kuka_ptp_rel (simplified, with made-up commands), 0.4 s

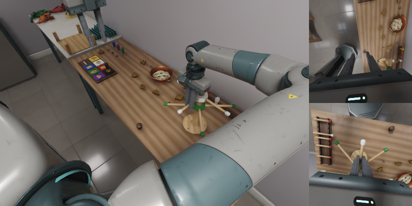R joints 101 34 -110 101 -82 76 82, 608 -176 240, -2 0 -100, 32 95 0, 11. L joints 128 42 -103 108 120 -93 136, 520 212 498, 0 0 -100, 95 -31 0, 44. Torso joints 763. Base. Camera 113 -325 803, 56 39 -74, 52 -85 -5

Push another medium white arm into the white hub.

R: PTP_REL {A1 0.15, A2 0.46, A3 0.13, A4 1.56, A5 -0.19, A6 -0.27, A7 0.96}
R: GRIP(23.8)
L: PTP_REL {A1 0.17, A2 0.18, A3 0.06, A4 0.35, A5 0.07, A6 0.01, A7 0.19}
SET_base({forward 0.5, left -0.2, turn_left -0.01})
